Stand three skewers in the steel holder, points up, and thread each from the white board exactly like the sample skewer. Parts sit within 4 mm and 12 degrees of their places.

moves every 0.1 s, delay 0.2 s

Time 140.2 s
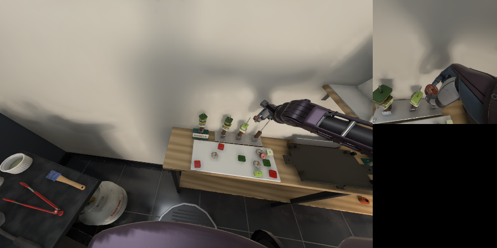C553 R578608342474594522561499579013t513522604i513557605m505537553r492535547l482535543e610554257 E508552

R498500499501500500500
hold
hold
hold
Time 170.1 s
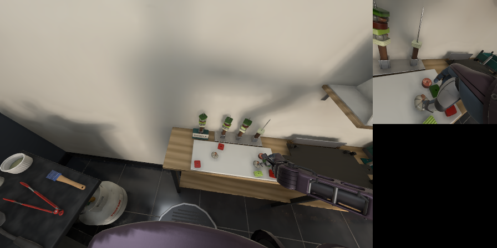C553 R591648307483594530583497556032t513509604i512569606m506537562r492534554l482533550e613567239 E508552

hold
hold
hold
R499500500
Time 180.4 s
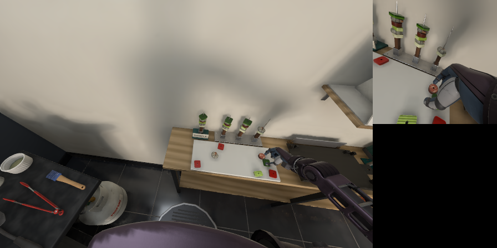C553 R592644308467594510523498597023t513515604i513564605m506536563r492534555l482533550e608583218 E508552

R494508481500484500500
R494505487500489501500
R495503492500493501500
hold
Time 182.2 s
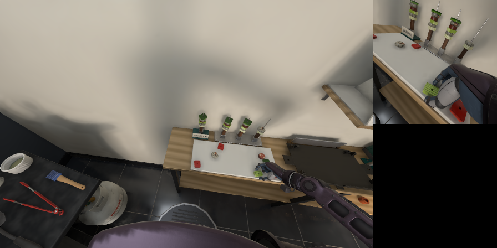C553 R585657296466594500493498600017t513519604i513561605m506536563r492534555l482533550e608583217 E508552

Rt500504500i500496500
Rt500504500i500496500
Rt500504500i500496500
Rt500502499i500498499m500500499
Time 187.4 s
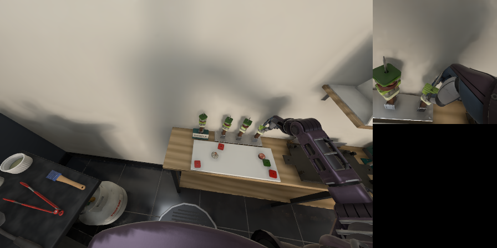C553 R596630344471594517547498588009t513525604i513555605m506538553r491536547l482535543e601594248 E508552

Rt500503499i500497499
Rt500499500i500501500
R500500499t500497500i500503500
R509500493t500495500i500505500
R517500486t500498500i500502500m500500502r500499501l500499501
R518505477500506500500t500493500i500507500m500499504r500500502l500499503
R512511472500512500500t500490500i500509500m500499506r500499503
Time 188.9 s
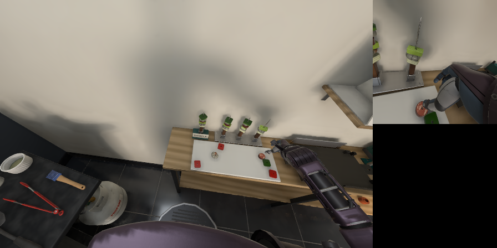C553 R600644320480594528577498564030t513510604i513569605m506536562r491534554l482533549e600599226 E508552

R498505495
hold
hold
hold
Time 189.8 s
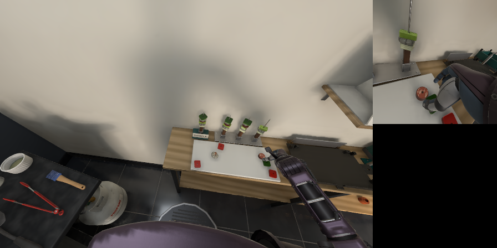C553 R598650315484594530585498553030t513510604i513569605m506536562r491534555l482533549e595604222 E508552

R496514504
R498512501t500505500i500495500l501499501
R499507500
Rt500505500i500495500
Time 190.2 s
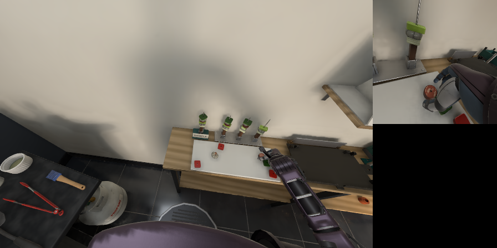C553 R597656318484594530585498553030t513510604i513568605m506536562r491534555l482533549e592608225 E508552

Rt500504500i500495500
Rt500504500i500495500
Ri500495500
Rt499504500i500495500
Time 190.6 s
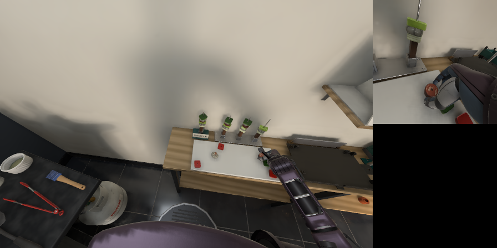C553 R597657318484594530585498553020t513516604i513562605m506536562r491534555l482533550e591609225 E508552

Rt499500500i500499500
Rt500504499i501496499l500500499
Rt501509498i501491498m500500498r500500497l500500498
Rm500500497
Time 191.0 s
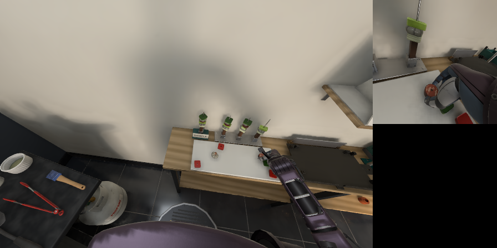C553 R597657318484594530585498553018t512517605i513559606m506536562r491534555l482533550e591609225 E508552

Rt501509498i501491498l501500498
R499493500m500500497r500500498l501501498e505495500
R499481501r500500498e509491500
R500467504t501508499m500500497r500500498l500500498e513487503
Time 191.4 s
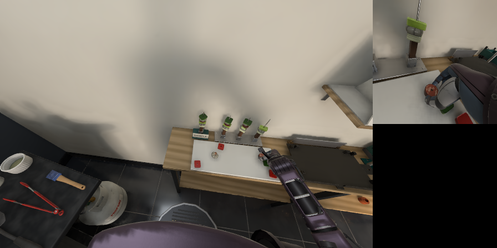C553 R597657318484594530585498553015t513519604i513557605m506536559r492534553l482533548e591609225 E508552

R500455508e515485508
R500448512m500500497r500500498l500500498e516483514
R500446515e516482519
R500446517e521472522
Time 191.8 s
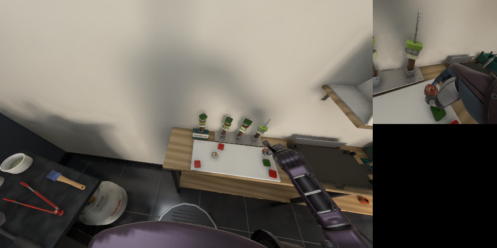C553 R597643320484594530585498553014t513520604i513557605m506536556r492534551l482533546e595605226 E508552

R500446518t501508498i501491498m500501498r500501498l500501499e525462524
R501448521e523459527
R502453525e515466530
R503462527e509472529
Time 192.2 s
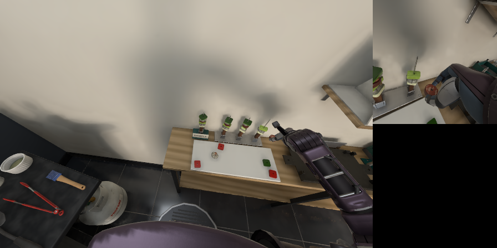C553 R597622327484594530585498553013t513521604i513556605m506537553r492534548l482534544e603594235 E508552

R502474525i501492498r500501499l500501499e504480524
R501486518e502488516
R500494509
hold
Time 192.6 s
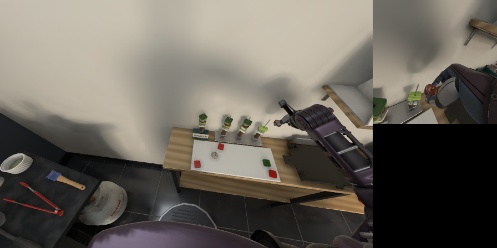C553 R599608337484594530585498553013t513521604i513556605m506537553r492535547l482535543e607583247 E508552

R499499499501500500500
hold
hold
hold
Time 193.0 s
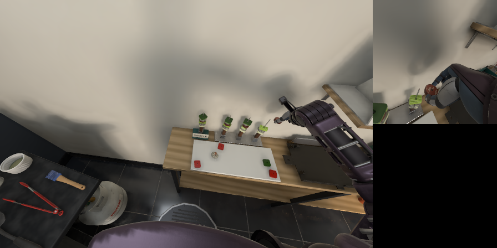C553 R599607338484594530585498553013t513521604i513556605m506537553r492535547l482535543e607581249 E508552

hold
R496500506e498499506
R492502512e496499513
R490502515e495500515
R490503514e496500513
R494503509e498498508
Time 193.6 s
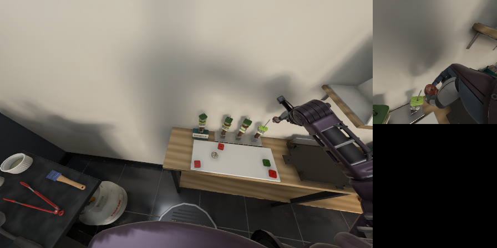C553 R598608340484594530585498552013t513521604i513556605m506537553r492535547l482535543e606581251 E508552

R497505503e501496502
R499508500e502497498
R499511499e501500498
R499518499e500503497
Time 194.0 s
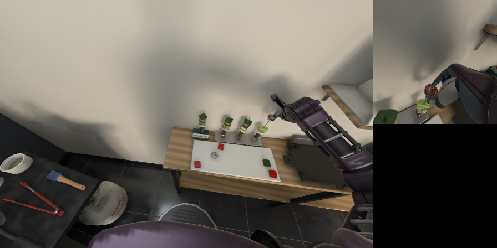C553 R596610344484594530585498553013t513521604i513556605m506537553r492535547l482535543e606581255 E508552

R499524499
R499529499
R499529500
R498524499
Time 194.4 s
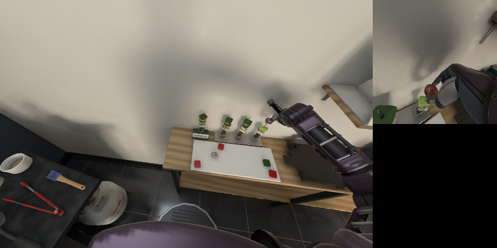C553 R596617344484594530585498553013t513521604i513556605m506537553r492535547l482535543e606582254 E508552

R499515499
R499506500
hold
hold
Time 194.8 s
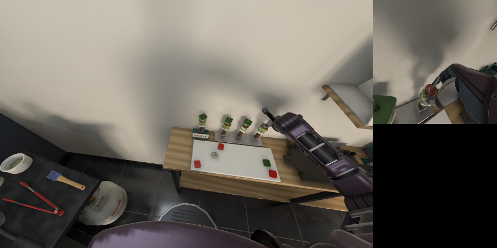C553 R596626344484594530585498553013t513521604i513556605m506537553r492535547l482535543e604586253 E508552

hold
Rt501504499i500496499
Rt500499500i500499500
Rt500498500i500502500
R499499498t500496500i501504500
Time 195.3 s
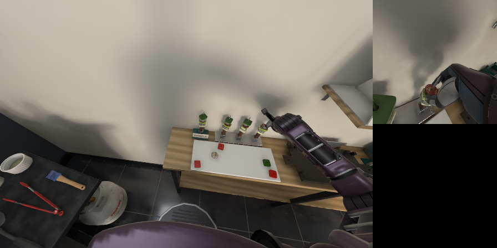C553 R596627344484594530585498553013t513521604i513556605m506537553r492535547l482535543e604586253 E508552

R501494489t500493500i500509500m500499502r500500501l500500501
R501491478500499500500t500498500i500503500m500499504r500498502l500500502
R489496471500494500500t499492500i499510500m500499506r500499505l501498504
R472506471500489500500m500500505r500499504l500499503
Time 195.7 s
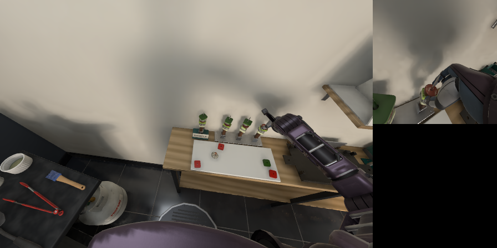C553 R596626343484594530585498553020t513516604i513561605m506537553r492535547l481535543e605585252 E508552

R459514477500486500500m499500505l501498504
R453519483500486500500r500500502l500499503
R450522486500486500500m500500503
R450523486500485500500r500500502e493514500
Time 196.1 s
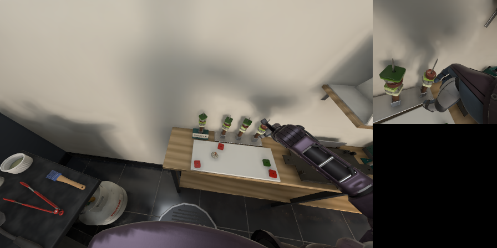C553 R587628332480594528578497563031t512509604i512570605m506536560r492534552l482534547e608583244 E508552

R451522486499485500500r500500502l500500501
R452522486499485500500
R450522485500486500500
R451522485500486500500r500500501
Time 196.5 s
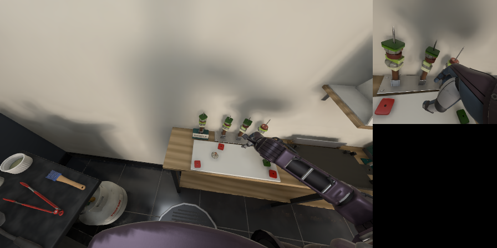C553 R568637326475594524564497577032t512508604i512570605m506536562r492534554l482533549e605589244 E508552

R454520487500486500500
R459518488500488500500
R470513492500491500500
R481508495e495505503
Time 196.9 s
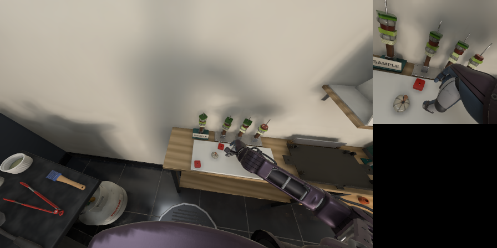C553 R548645320471594518547497588032t512508604i512570605m506536562r492534555l482533550e599598245 E508552

R492503498500498500500e499500503
hold
hold
hold
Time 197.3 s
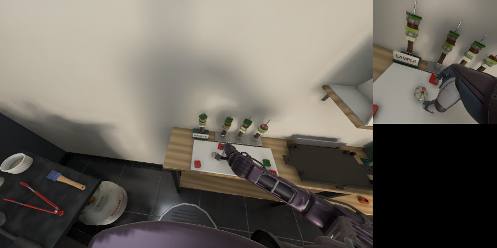C553 R540649318470594516540497592032t512508604i512570605m506536563r492534555l482533550e596602246 E508552

R499500500
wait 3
R493504502
R488509504
R487514504
R491515503
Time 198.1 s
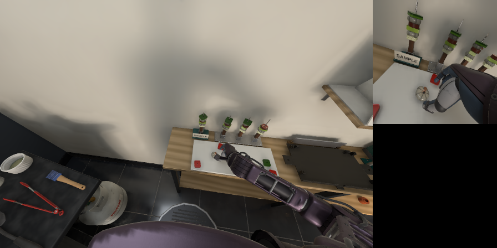C553 R538650318470594516540498592032t512508604i512570605m506536563r492534555l482533550e595602246 E508552

R495514502500500501500
R498512501t500506500i500494500
R499507500
hold
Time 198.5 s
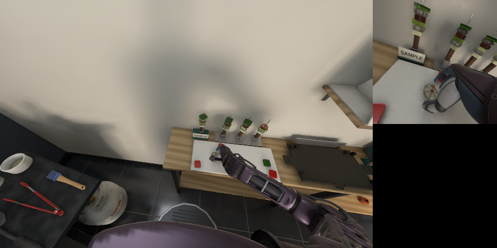C553 R536656319469594516540498592032t512509604i512570605m506536563r492534555l482533550e591606247 E508552

Rt500504500i500495500
Rt500504500i500495500
Ri500495500
Rt500500501i500499500
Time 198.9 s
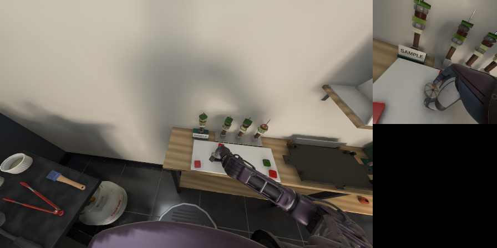C553 R536657319469594516540498592022t512515604i512563605m506536562r492534555l482533550e591607247 E508552

Rt501504499i501495499m500500499r500500499l501500499
Rt501507499i501493499m500500497r500500497l501500498
Rt501509499i501492499
Ri501492499m500500497l501500498
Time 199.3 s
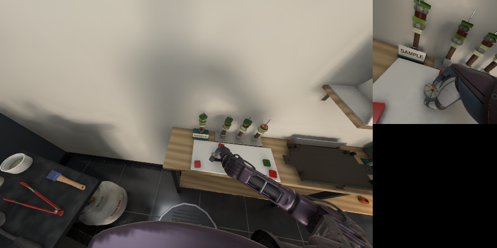C553 R536657319469594516540498592021t513515604i513561605m506536562r492534555l482533549e591607247 E508552

Rm500500497r500500498l500500498
R499493500t500509498i501491498r500500498
R500482500m500500497r500500498l500500498
R508471502r500500498
R521464505500503500500m500500497r500500498l500501498
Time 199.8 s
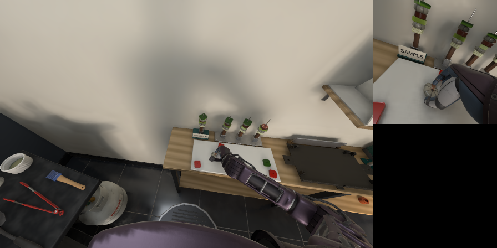C553 R536657319469594516540498592019t513517604i513560605m506536558r492534552l482533547e591607247 E508552

R532463508500506500500e523472501
R539464510500507499500
R541467510500507500500t501509499m500501499r500501498l500501499
R542468510500507500500
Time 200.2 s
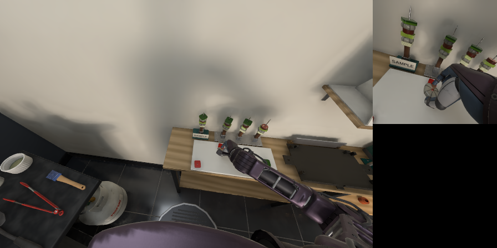C553 R543644321470594517543498590019t512517604i513560605m506536554r492534549l482534544e597600247 E508552

R543468510500508500500
R543468510500507499500
R543468510500507499500m500501499r499501499l500501499
R543468510500507500500
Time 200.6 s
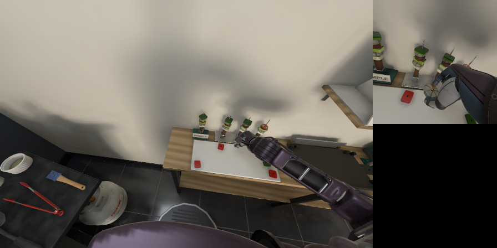C553 R560631325472594520552498585019t512517604i513560605m506537553r492534548l482535543e605588245 E508552

R542470511500508500500
R543472513500508500500
R543474517500507499500
R543478519500506499500
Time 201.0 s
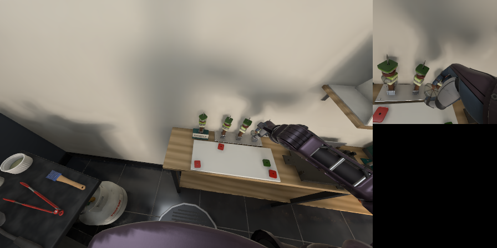C553 R578618330474594522560498580020t512517604i513560605m506538553r491535547l482536543e610577242 E508552

R537484518500505500500
R527489515500503500500
R516494509500502500500
R506497504
